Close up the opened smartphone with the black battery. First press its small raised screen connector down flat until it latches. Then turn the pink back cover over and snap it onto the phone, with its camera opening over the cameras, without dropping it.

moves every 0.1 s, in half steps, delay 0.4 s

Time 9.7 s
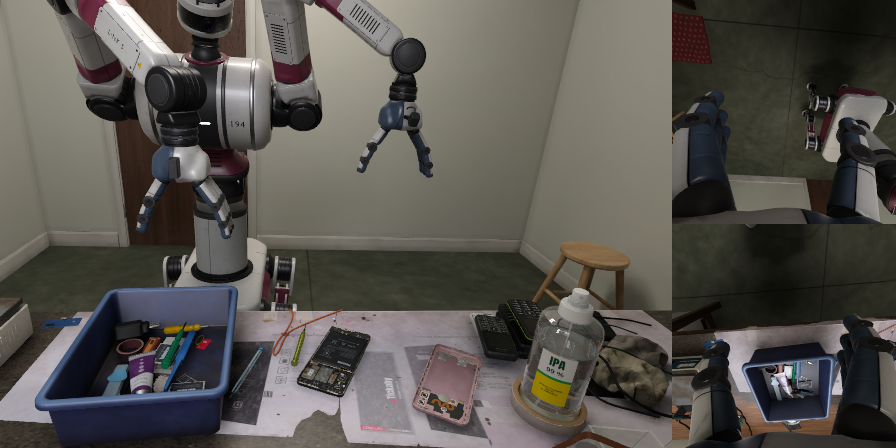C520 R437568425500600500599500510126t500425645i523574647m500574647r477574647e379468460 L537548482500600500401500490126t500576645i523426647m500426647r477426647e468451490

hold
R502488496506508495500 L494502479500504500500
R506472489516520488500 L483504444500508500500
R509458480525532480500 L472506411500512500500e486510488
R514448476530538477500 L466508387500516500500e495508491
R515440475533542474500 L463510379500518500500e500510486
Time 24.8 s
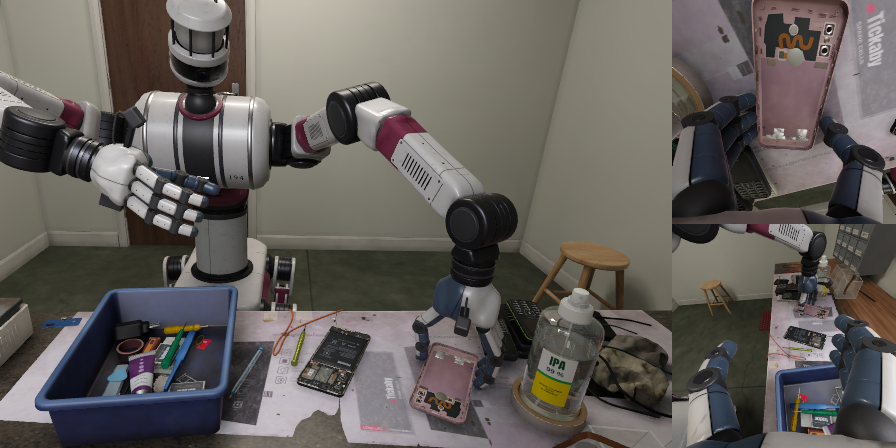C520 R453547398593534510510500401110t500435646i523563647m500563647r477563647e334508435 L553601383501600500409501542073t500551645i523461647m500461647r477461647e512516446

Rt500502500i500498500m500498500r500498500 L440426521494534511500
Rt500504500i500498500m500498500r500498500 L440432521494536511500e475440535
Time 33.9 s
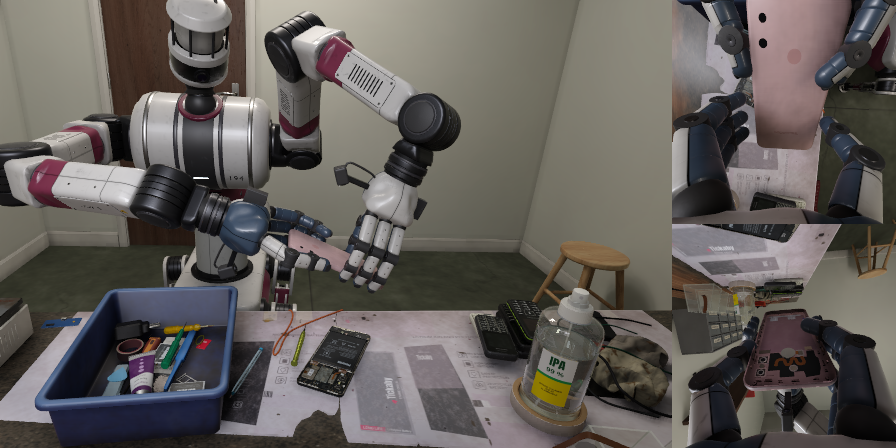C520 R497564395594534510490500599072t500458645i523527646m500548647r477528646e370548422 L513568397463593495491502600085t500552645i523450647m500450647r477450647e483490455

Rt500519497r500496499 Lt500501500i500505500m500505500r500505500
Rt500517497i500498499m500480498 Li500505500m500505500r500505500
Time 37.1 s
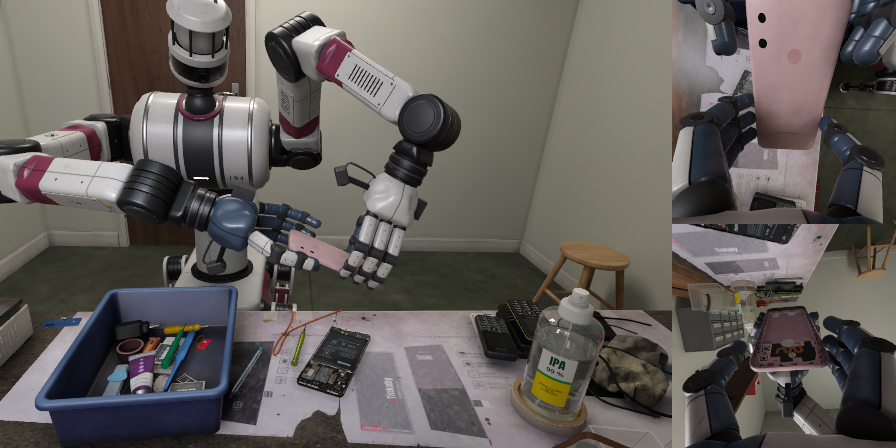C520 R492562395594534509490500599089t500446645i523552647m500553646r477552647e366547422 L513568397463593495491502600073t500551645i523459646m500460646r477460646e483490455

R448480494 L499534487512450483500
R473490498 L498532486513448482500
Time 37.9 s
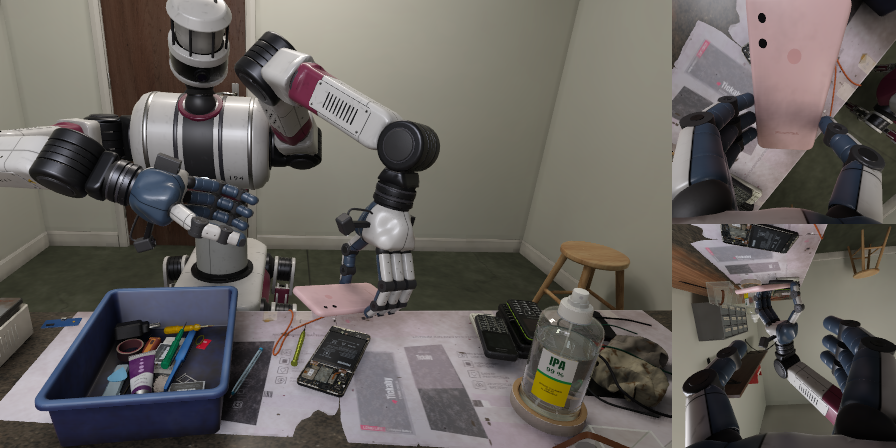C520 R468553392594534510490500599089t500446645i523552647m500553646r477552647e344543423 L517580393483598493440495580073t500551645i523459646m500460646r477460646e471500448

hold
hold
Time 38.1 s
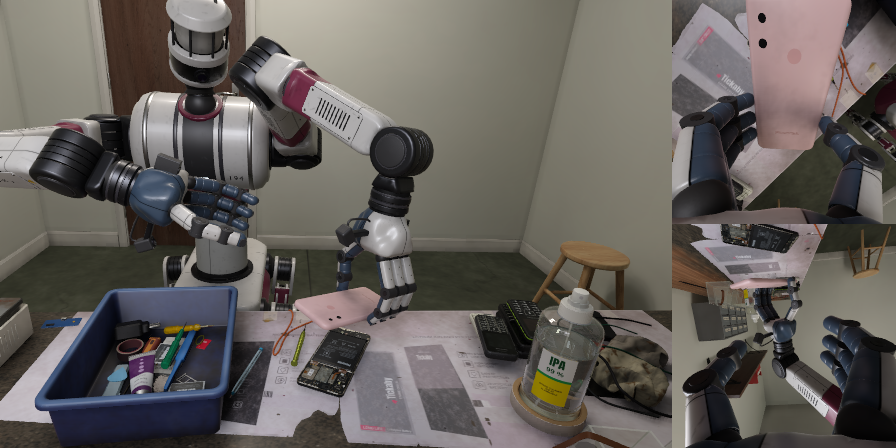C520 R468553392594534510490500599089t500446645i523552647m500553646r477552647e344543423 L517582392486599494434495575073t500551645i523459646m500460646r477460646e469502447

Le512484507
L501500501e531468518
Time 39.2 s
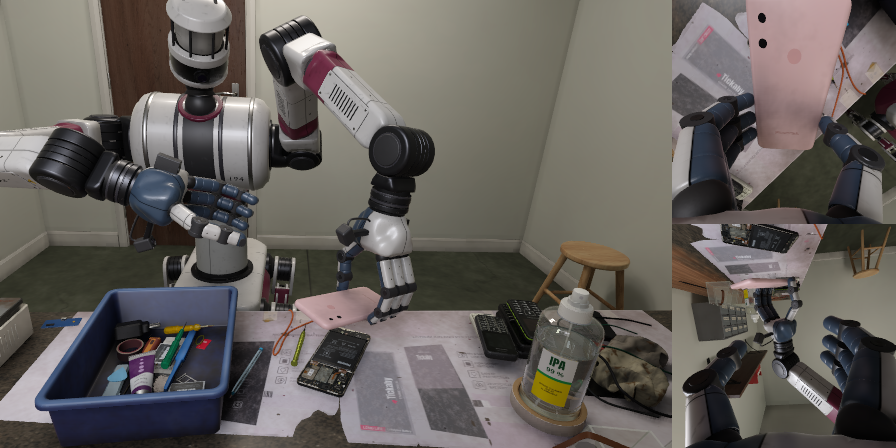C520 R468553392594534510490500599089t500446645i523552647m500553646r477552647e344543423 L517581393486599494434495575073t500551645i523459646m500460646r477460646e482491454

L497504500501494499500
L494512500504486496500
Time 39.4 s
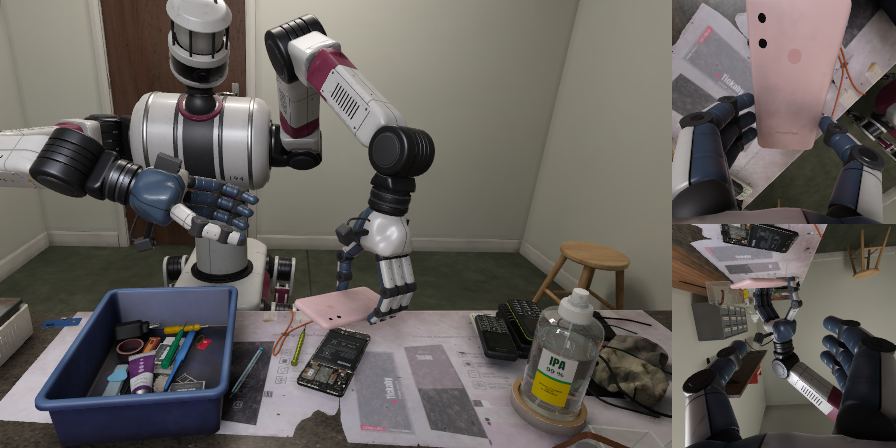C520 R468553392594534510490500599089t500446645i523552647m500553646r477552647e344543423 L517582392486599494434495575073t500551645i523459646m500460646r477460646e482491454

L490522501504478493500
L486526502506472492500
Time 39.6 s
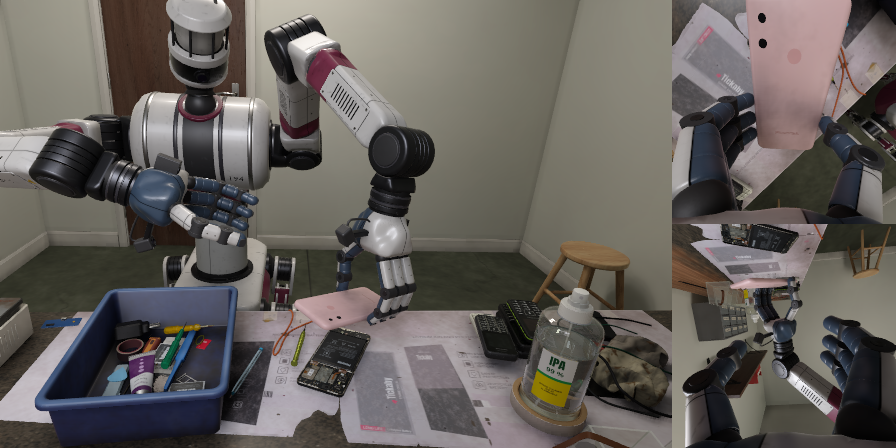C520 R468553392594534510490500599089t500446645i523552647m500553646r477552647e344543423 L517582392486599494434495575073t500551645i523459646m500460646r477460646e482491454

L486528502507468490500
L487530501509468489500
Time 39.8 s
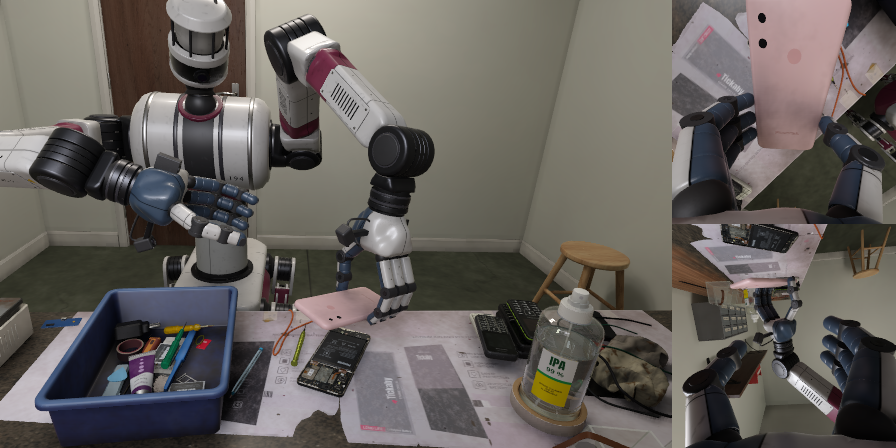C520 R468553392594534510490500599089t500446645i523552647m500553646r477552647e344543423 L517582392486599494433495574073t500551645i523459646m500460646r477460646e482491454

L484530501509468489500
L484530501507468490500e469524488
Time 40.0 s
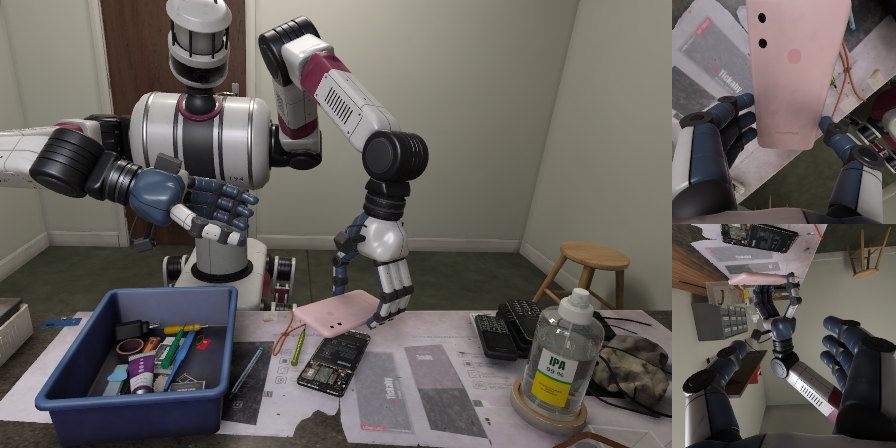C520 R468553392594534510490500599089t500446645i523552647m500553646r477552647e344543423 L516584393489599495427496568073t500551645i523459646m500460646r477460646e479492453

L489532502506474492500e486516491
L493534501504482493500
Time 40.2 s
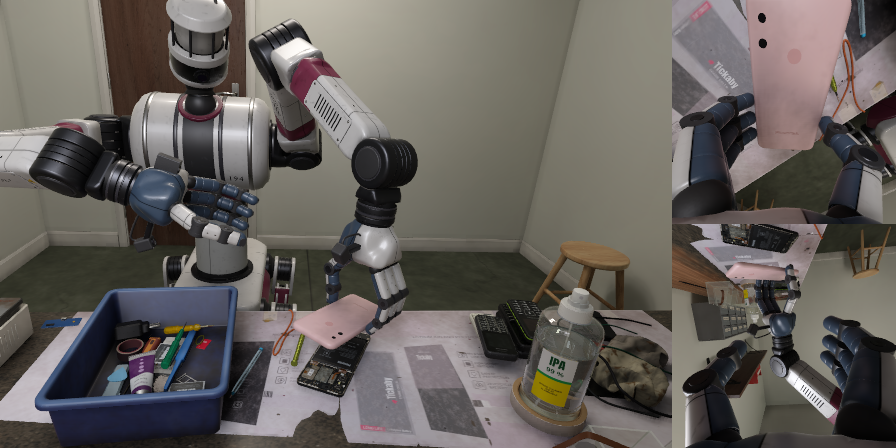C520 R468553392594534510490500599089t500446645i523552647m500553646r477552647e344543423 L514587393493600496419496559073t500551645i523459646m500460646r477460646e475495452

L497528500
L497524500
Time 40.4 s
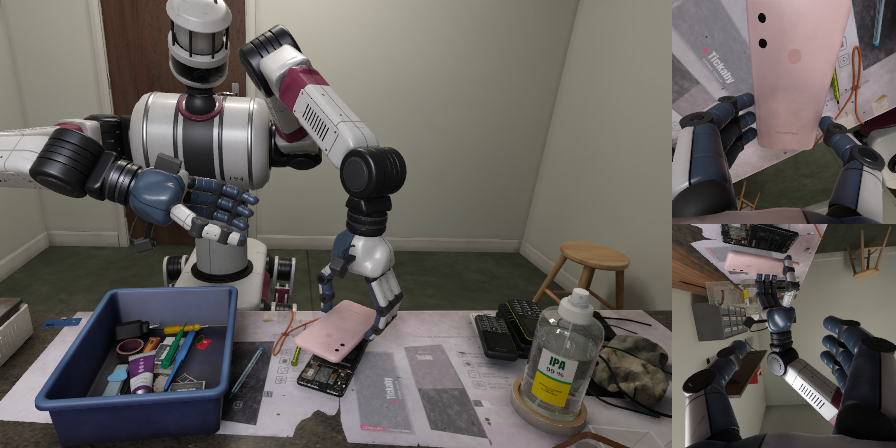C520 R468553392594534510490500599089t500446645i523552647m500553646r477552647e344543423 L513590393496600499414497552073t500551645i523459646m500460646r477460646e471498450

L500512500
hold
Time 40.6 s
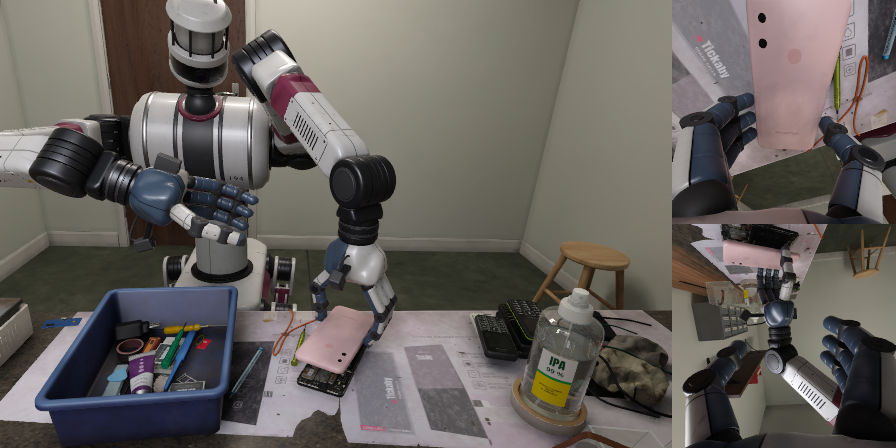C520 R468553392594534510490500599089t500446645i523552647m500553646r477552647e344543423 L512593393500600501409499541073t500551645i523459646m500460646r477460646e469500449

hold
hold
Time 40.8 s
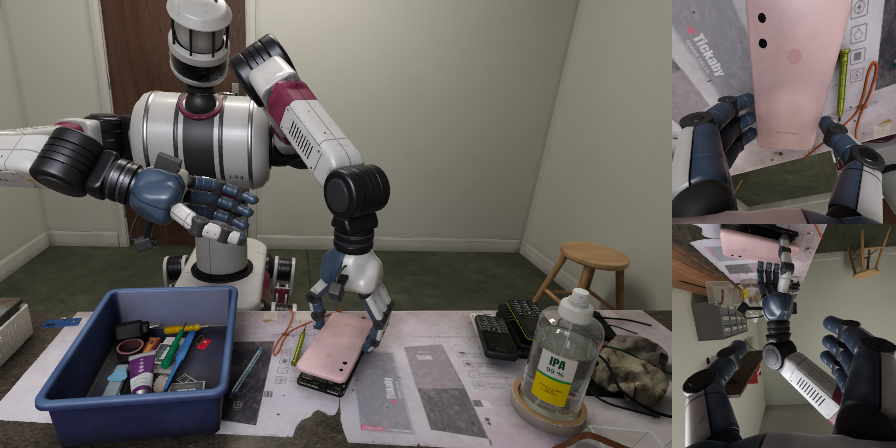C520 R468553392594534510490500599089t500446645i523552647m500553646r477552647e344543424 L511597393502600503407501536073t500551645i523459646m500460646r477460646e468501448

L500504500
L500506500503498500500
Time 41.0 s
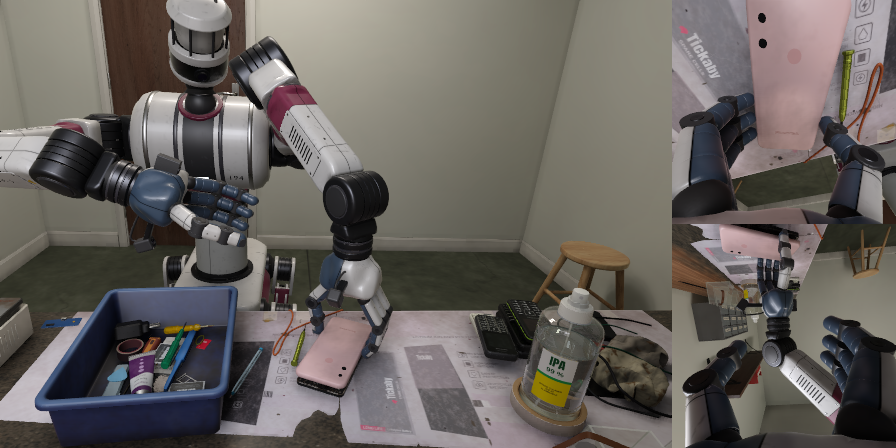C520 R468553392594534510490500599089t500446645i523552647m500553646r477552647e344543424 L511599393502600503407501536073t500551645i523459646m500460646r477460646e468502448

L499510499
L500510497504500499500
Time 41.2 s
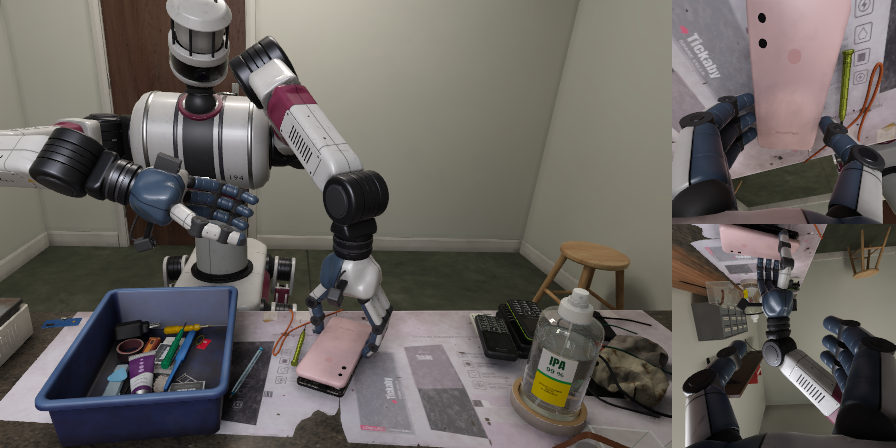C520 R468553392594534510490500599089t500446645i523552647m500553646r477552647e344543424 L511599393502600502407501536073t500551645i523459646m500460646r477460646e468502448

L501508499
L500506500
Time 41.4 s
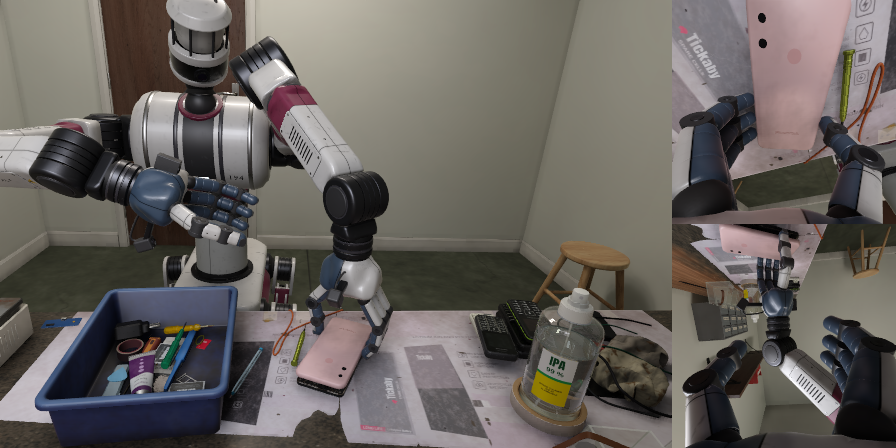C520 R468553392594534510490500599089t500446645i523552647m500553646r477552647e344543424 L511599393502600503407501536073t500551645i523459646m500460646r477460646e468502448

hold
L500504500
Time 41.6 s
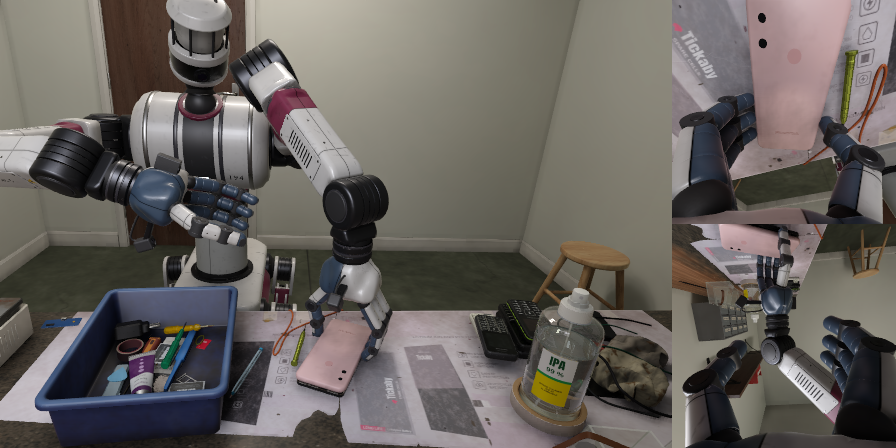C520 R468553392594534510490500599089t500446645i523552647m500553646r477552647e344543424 L511600393502600504406500535073t500551645i523459646m500460646r477460646e469503447

hold
hold
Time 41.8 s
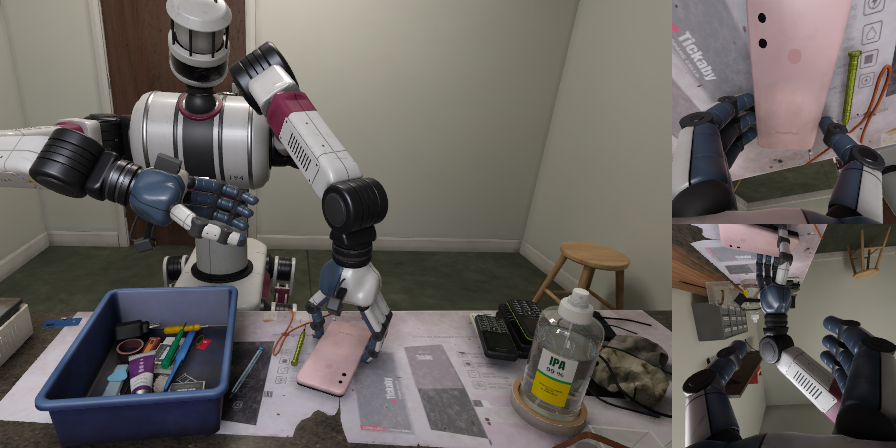C520 R468553392594534510490500599089t500446645i523552647m500553646r477552647e344543424 L511601393502600505407500536073t500551645i523459646m500460646r477460646e469504446

Lt500494500i500503500m500503500r500503500
Lt500498500i500501500m500501500r500501500
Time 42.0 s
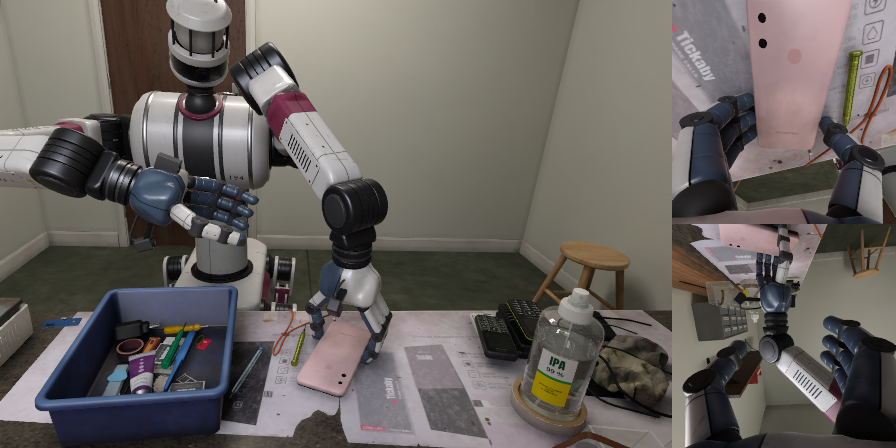C520 R468553392594534510490500599089t500446645i523552647m500553646r477552647e344543424 L511601393502600505407500536073t500551645i523459646m500460646r477460646e469504446

Lt500501500i500499500m500499500r500499500
Lt500502500i500498500m500498500r500498500
Lt500503500i500496500m500496500r500496500
Lt500504500i500495500m500495500r500495500
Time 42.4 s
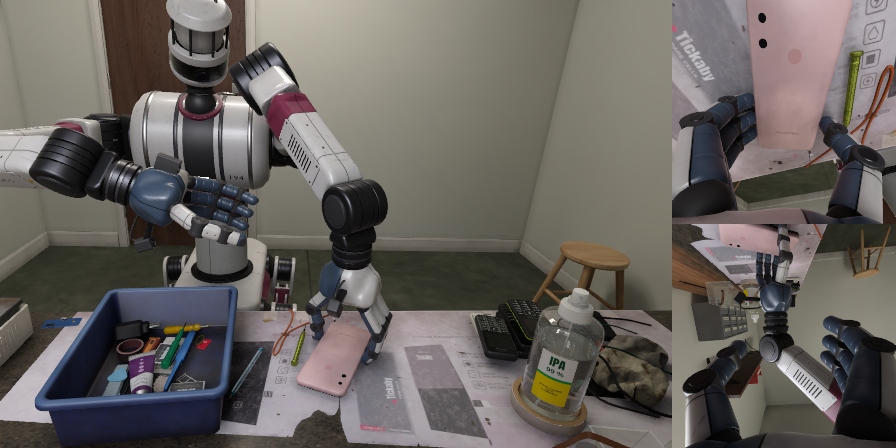C520 R468553392594534510490500599089t500446645i523552647m500553646r477552647e344543424 L511602393502600505407501536074t500552645i523459646m500460647r477460646e469505446

Lt500506500i500487500m500489500r500489500
Lt500502500i500486500
Lt500499500i500487500
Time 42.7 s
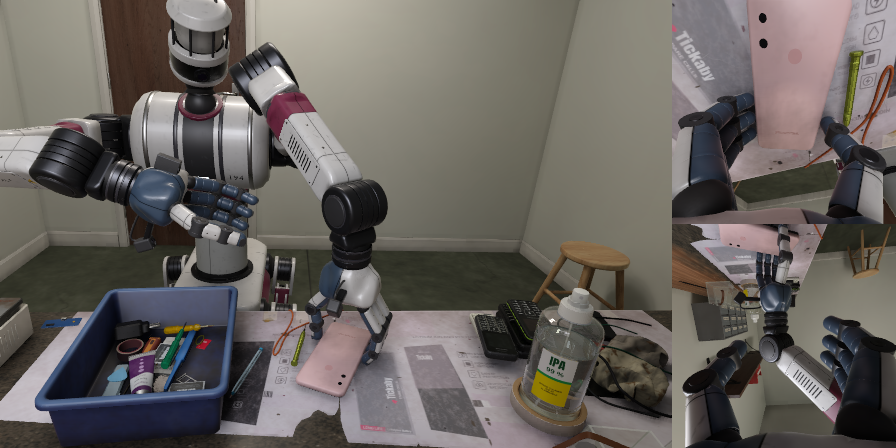C520 R468553392594534510490500599089t500446645i523552647m500553646r477552647e344543424 L511602393502600505407501536077t500553645i523459646m500459646r477459646e469505446

Li500494500
Li500501500
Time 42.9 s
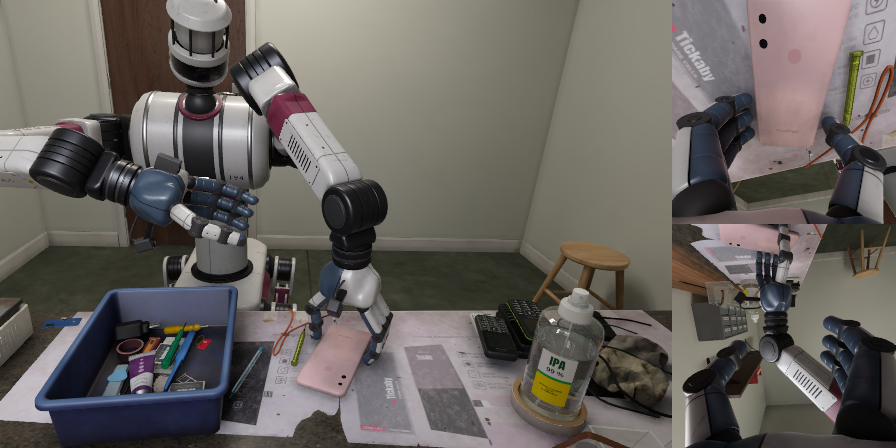C520 R468553392594534510490500599089t500446645i523552647m500553646r477552647e344543424 L511602393502600505407501536082t500555645i523456646m500455647r477456646e469505446

Li500504500
L500498500i500504500
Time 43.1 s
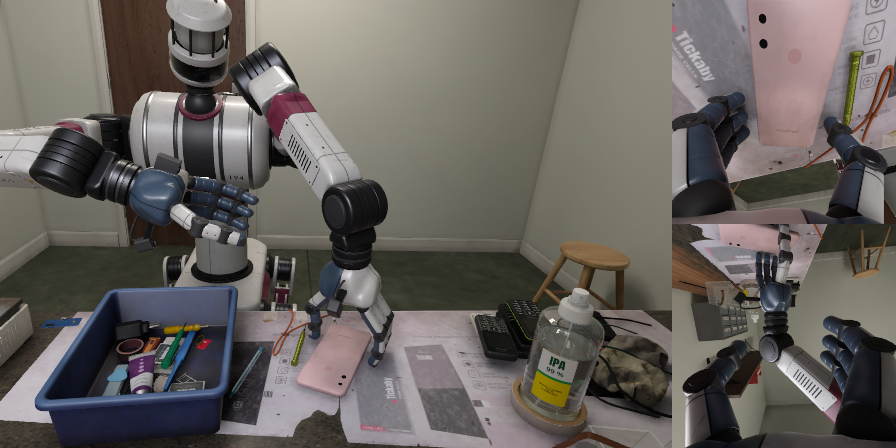C520 R468553392594534510490500599089t500446645i523552647m500553646r477552647e344543424 L511602393502600505407500536090t500557645i523446646m500449647r477449646e469505446

L500494500
L500486500
L499480501
L499480501
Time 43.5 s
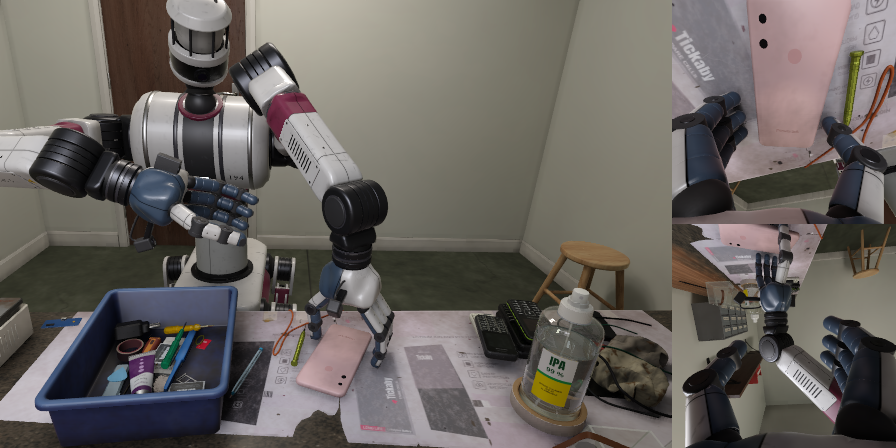C520 R468553392594534510490500599089t500446645i523552647m500553646r477552647e344543424 L511602393502600505407500536089t500554645i523445646m500447647r477448646e469505446

L500486500
hold
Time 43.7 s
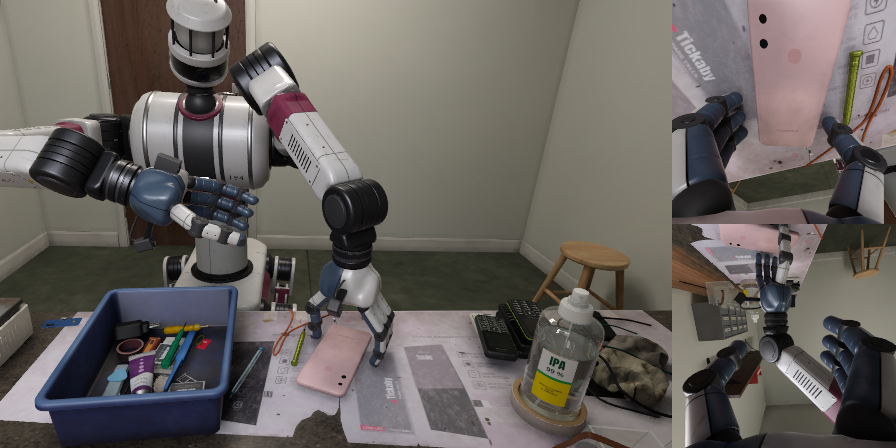C520 R468553392594534510490500599089t500446645i523552647m500553646r477552647e344543424 L511601393502600505407500536090t500555645i523446646m500447647r477448646e469504446

hold
hold
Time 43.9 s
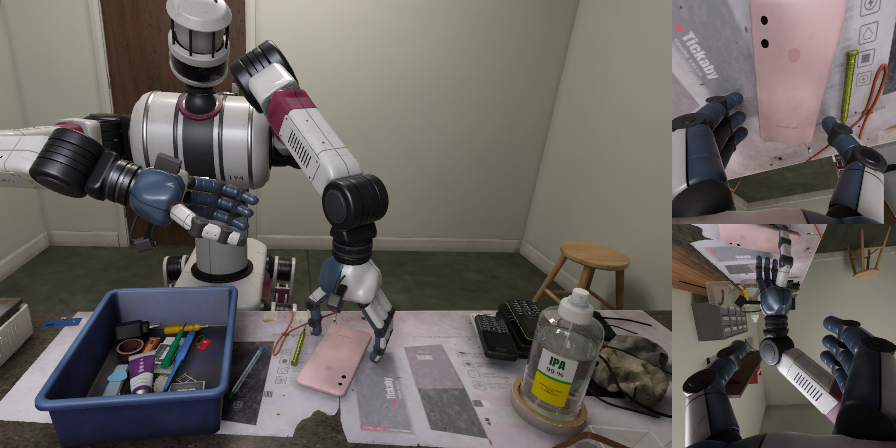C520 R468553392594534510490500599089t500446645i523552647m500553646r477552647e344543424 L511600393502600505407500536090t500555645i523446646m500447647r477448646e468503447

L499500496t500496500i500505500m500504500r500505500
L496500493497500500500t500488500i500513500m500512500r500513500
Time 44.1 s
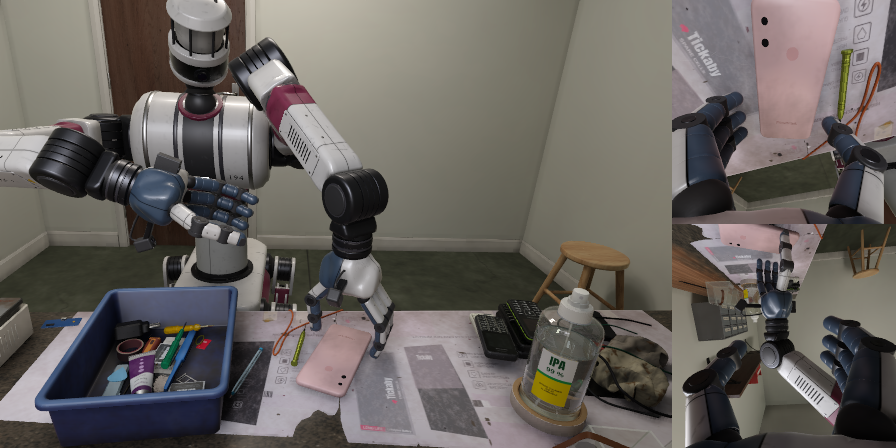C520 R468553392594534510490500599089t500446645i523552647m500553646r477552647e344543424 L511597393502600505407500536090t500555645i523447646m500447647r477448646e468502447

L493500490m500512500
L493500487496500501500t500491500i500512500m500512500r500512500
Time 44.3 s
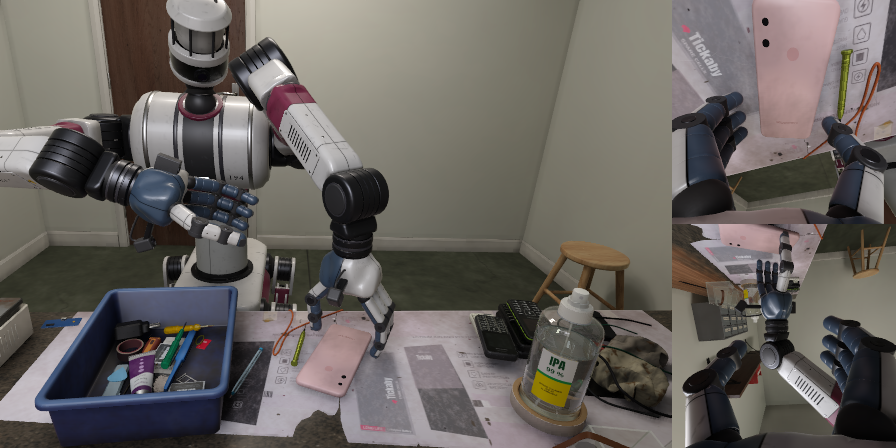C520 R468553392594534510490500599089t500446645i523552647m500553646r477552647e344543424 L511597393502600505407500536090t500555645i523447646m500447647r477448646e468502447

L493502484496498501500t500494500i500512500m500512500r500512500
L492500483496498501500t500495500i500511500m500511500r500506500
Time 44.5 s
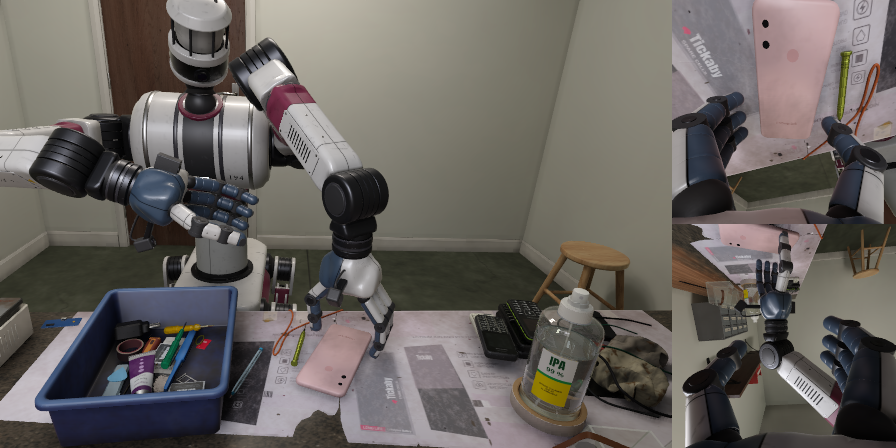C520 R468553392594534510490500599089t500446645i523552647m500553646r477552647e344543424 L511597393502600505407501536087t500553645i523449646m500449647r477450646e468503447

L489500483t500494500i500505500m500505500r500505500
L491500484496500501500t500493500i500500501m500501500r500500501
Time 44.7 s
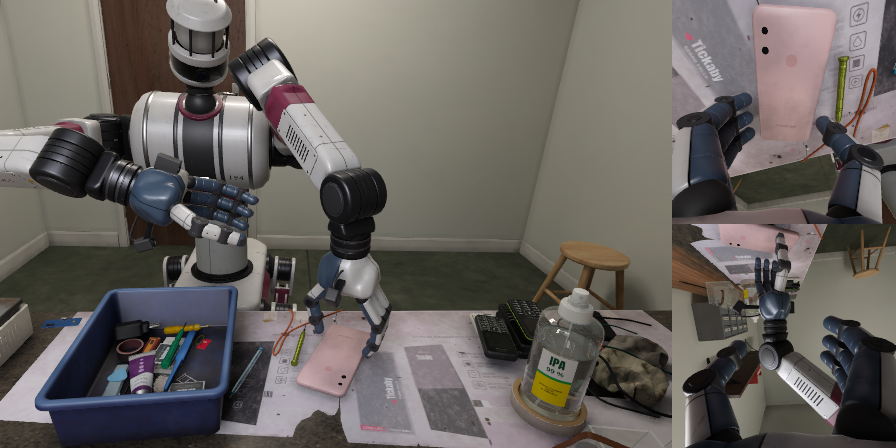C520 R468553392594534510490500599089t500446645i523552647m500553646r477552647e344543424 L510597392502600504407501536070t500546645i523458646m500458647r477459646e468503447

L495500489t500497500i500501500m500502500r500503500
L496500493t500497500i500503500r500503500
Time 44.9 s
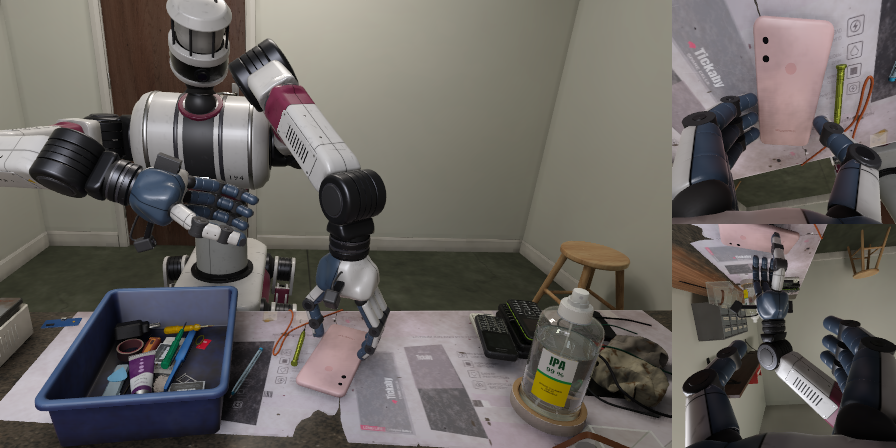C520 R468553392594534510490500599089t500446645i523552647m500553646r477552647e344543424 L510598390502600502406501535061t500543645i523464646m500464647r477465646e468503447

L497502497t500495500
L499506499i500502500
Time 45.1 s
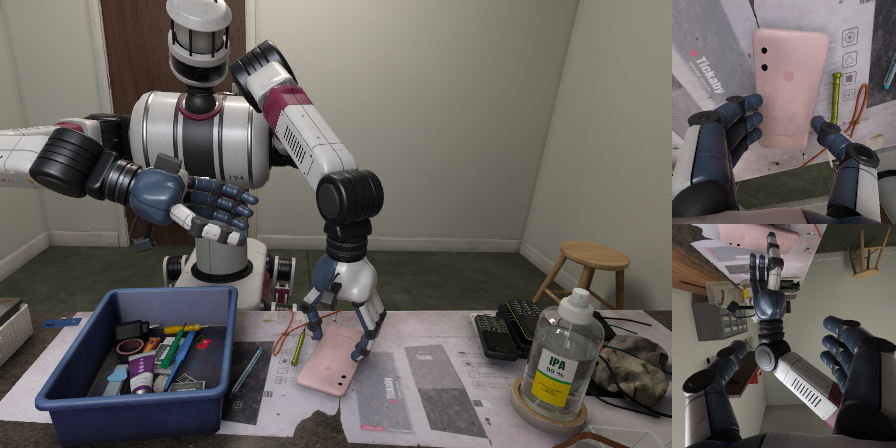C520 R468553392594534510490500599089t500446645i523552647m500553646r477552647e344543424 L508597388502600501406501535055t500540645i523468646m500468647r477467646e468504447

L500508500t500498500
L500508500t500497500i500502500m500502500r500502500
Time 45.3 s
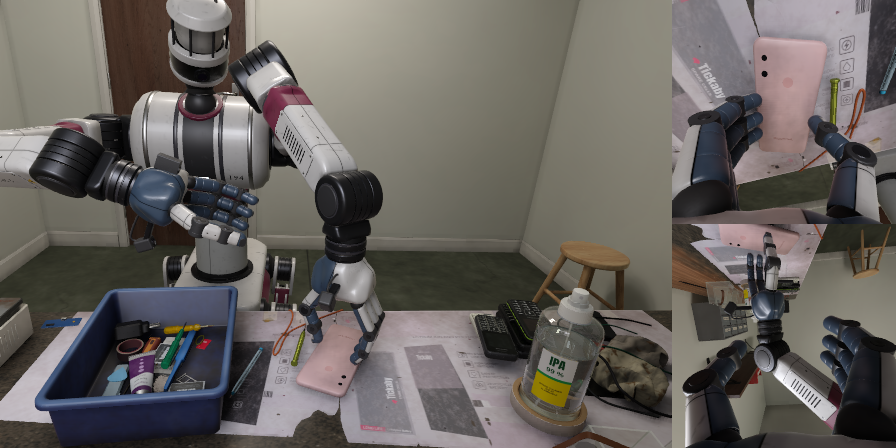C520 R468553392594534510490500599089t500446645i523552647m500553646r477552647e344543424 L508597387501600500406501535052t500538645i523467647m500468647r477468647e468504447

L500506500i500501500m500501500r500501500
L500506500t500496500i500502500m500502500r500502500
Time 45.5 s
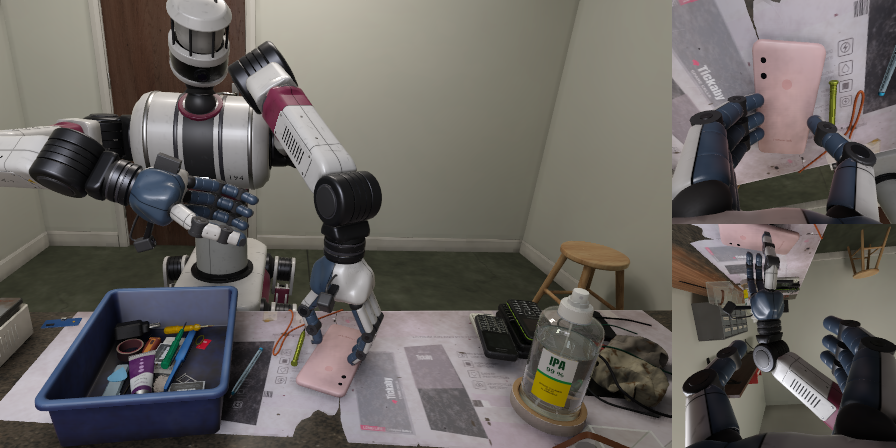C520 R468553392594534510490500599089t500446645i523552647m500553646r477552647e344543424 L508598386501600500406501535049t500536645i523469647m500469647r477469647e468504446

Lt500499500i500499500m500499500r500499500
Lr500499500
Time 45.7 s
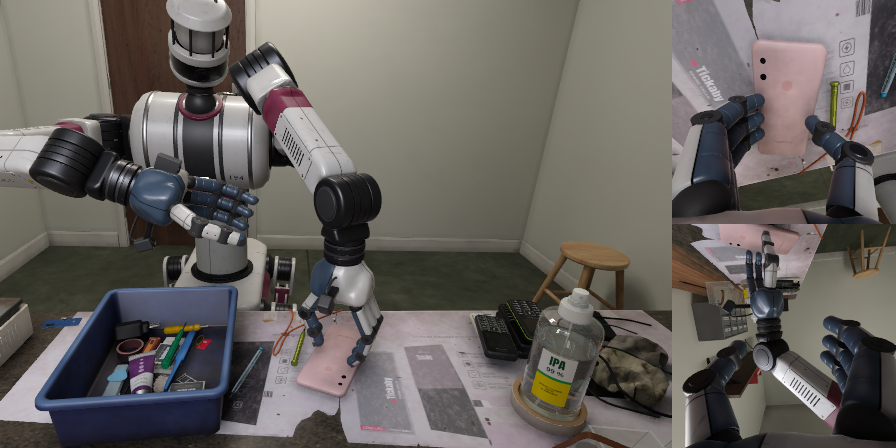C520 R468553392594534510490500599089t500446645i523552647m500553646r477552647e344543424 L508598386501600500406501535047t500534645i523470647m500469647r477469647e468504446

Lm500499500
hold
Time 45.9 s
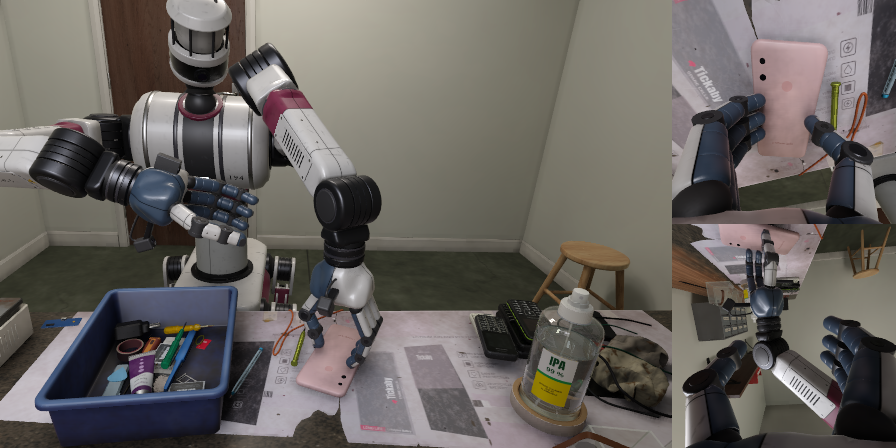C520 R468553392594534510490500599089t500446645i523552647m500553646r477552647e344543424 L508599386501600500406501535045t500533645i523471647m500470647r477470647e468505446

hold
L500504500
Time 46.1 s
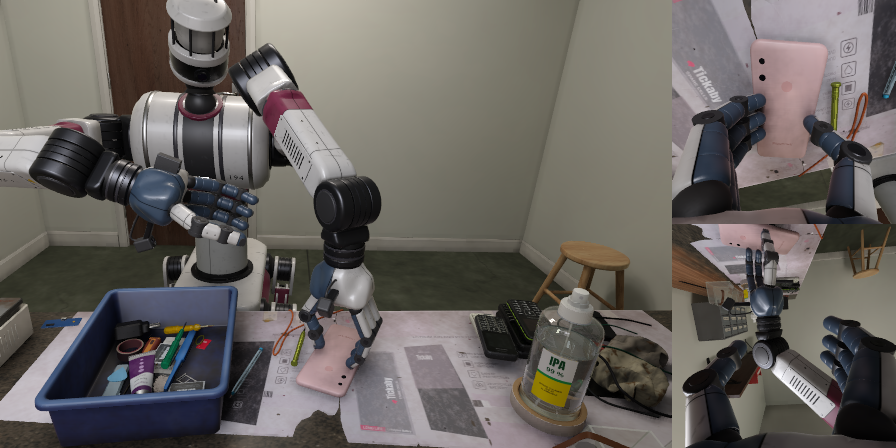C520 R468553392594534510490500599089t500446645i523552647m500553646r477552647e344543424 L508599386501600500406501535044t500532645i523470647m500470647r477470647e468505446

L500506500
L500508500
L500512500500498500500
L500514500t500499500
L500516500
L500520500
L500522500
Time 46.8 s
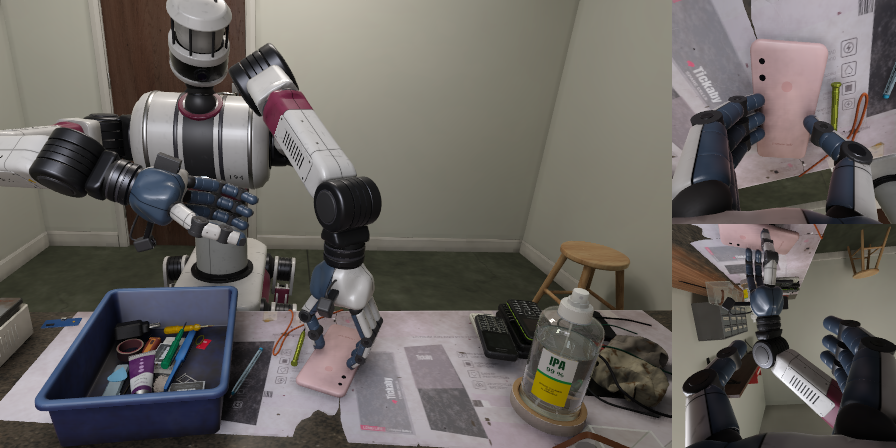C520 R468553392594534510490500599089t500446645i523552647m500553646r477552647e344543424 L508600386501600500406501535045t500532645i523470647m500470647r477470647e469505446

hold
hold
L500506500t500504500i500495500m500495500r500495500
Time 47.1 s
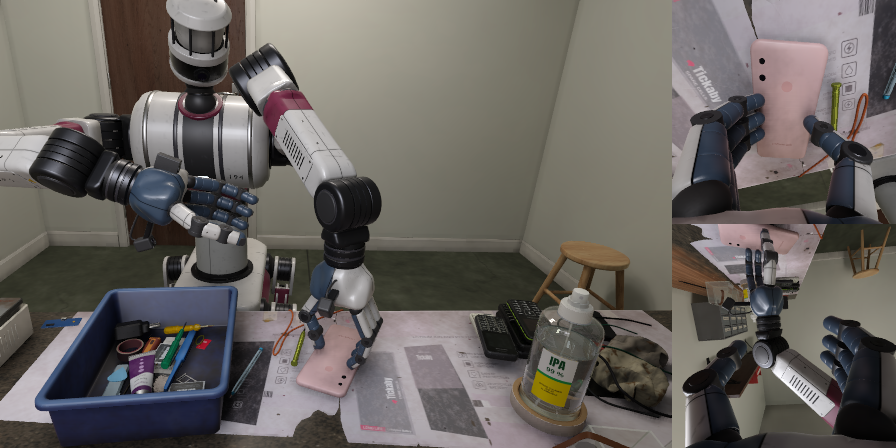C520 R468553393594534510490500599089t500446645i523552647m500553646r477552647e344543424 L508600386501600499406501534045t500532645i523470647m500470646r477470646e469505446

L500488500t500515501i500484500m500484500r500485500
L500454500t500520501i500479500m500479500r500480500e504468516
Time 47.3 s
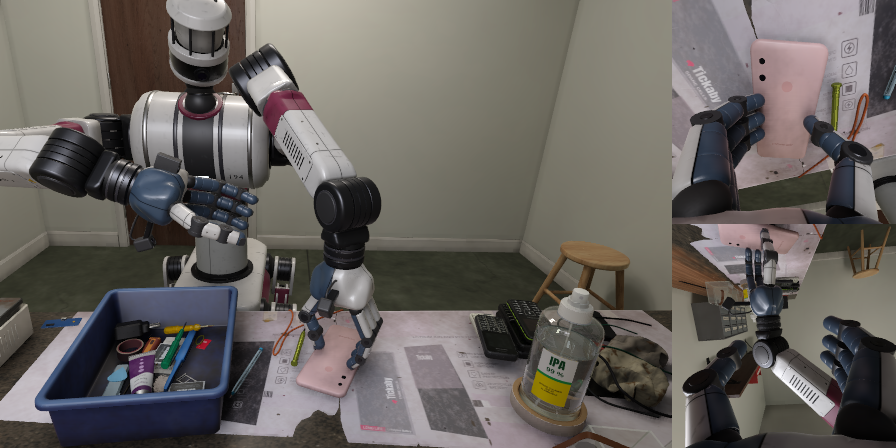C520 R468553393594534510490500599089t500446645i523552647m500553646r477552647e344543424 L508600386501600499406501534045t500532645i523470646m500470646r477470646e469505446

L499418501t500515500i500485500m500486500r500486500e505456526
L499402501t500506500i500495500m500496500r500495500
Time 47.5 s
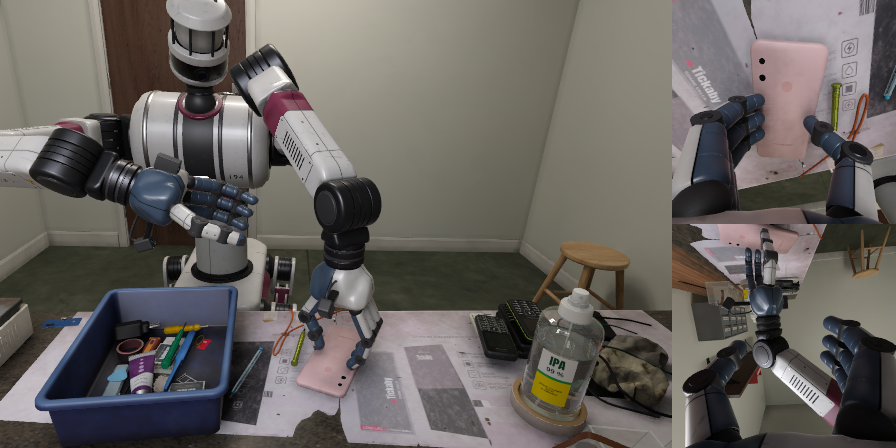C520 R468553393594534510490500599089t500446645i523552647m500553646r477552647e344543424 L508600386501600499406501534045t500532644i523470646m500470646r477470646e469505446

L500404500i500502500r500501500
L501416499t500499500m500502500
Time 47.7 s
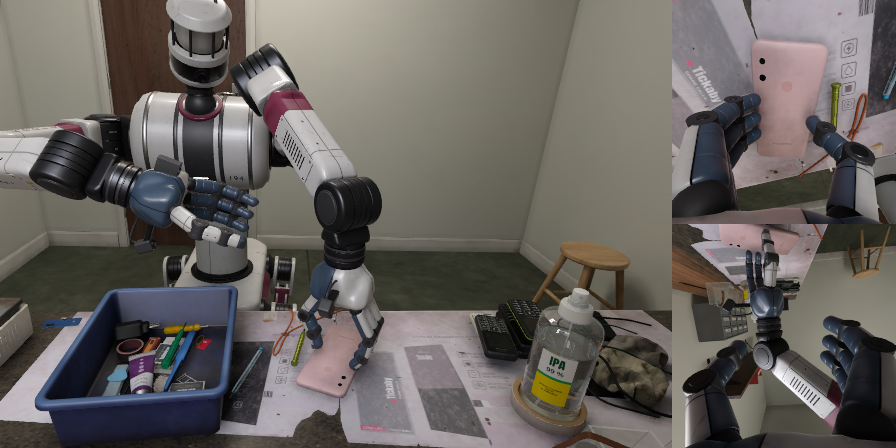C520 R468554392593534510490499599089t500446645i523552647m500553646r477552647e344543423 L508598386501600500406501534059t500538645i523462647m500461647r477462647e469505446

L501434501
L500464500
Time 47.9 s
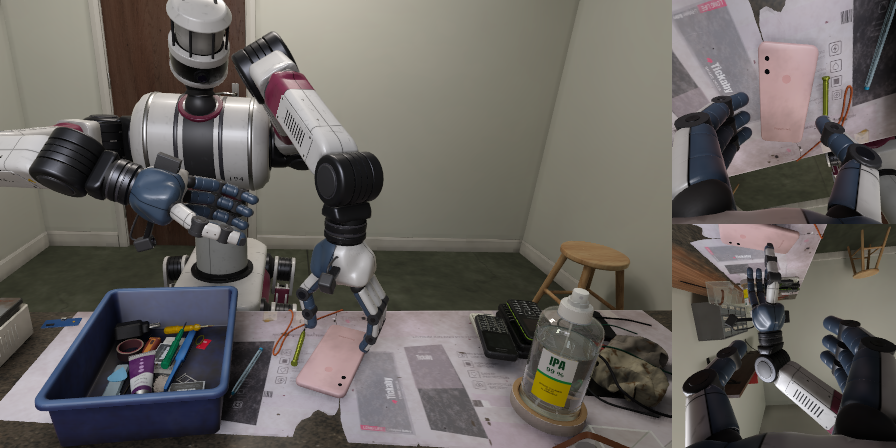C520 R468553392594534510490500599089t500446645i523552647m500553646r477552647e344543423 L507588387501600499406501534078t500548645i523452647m500452647r477452647e469500449

hold
hold
